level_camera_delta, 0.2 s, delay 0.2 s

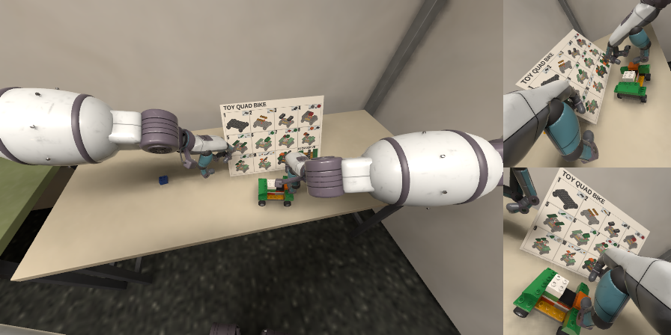R 140 514 365, -2 99 11, 1 -11 99, 23, tips 24 28 134, 25 88 136, 8 54 91. L -119 471 386, 1 100 2, -66 2 -75, 26, tips 24 -26 134, 25 -90 135, 9 -54 93. Base. Head 6 51. Camera 606, 0 77 63, 100 0 0

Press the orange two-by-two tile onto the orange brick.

R497497510507499497501t500500500i500499500m500500501 L500500500500500500501t500500500i499500500m499500499 B500500500
